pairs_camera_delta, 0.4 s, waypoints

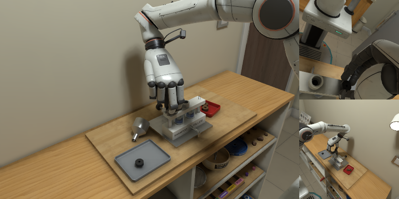R 69 24 776, 4 85 52, 29 49 -82, 19, tips 20 45 177, 33 85 177, 9 85 178, -14 61 79, -31 59 72. Base. Camera 577, -4 -85 -52

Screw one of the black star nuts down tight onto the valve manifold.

position x=+0 y=+0 z=+0 rotation rx=-0.9 ry=-18.0 rz=-11.1 grip=+10 thumb thumb_x=+0 thumb_y=-6 thumb_z=+0 index index_x=+0 index_y=+7 index_z=+0 middle middle_x=+0 middle_y=+8 middle_z=+0 ring ring_x=+0 ring_y=-1 ring_z=+2 little little_x=+0 little_y=-1 little_z=+2 | base forward=+0 left=+0 turn_left=+0.0
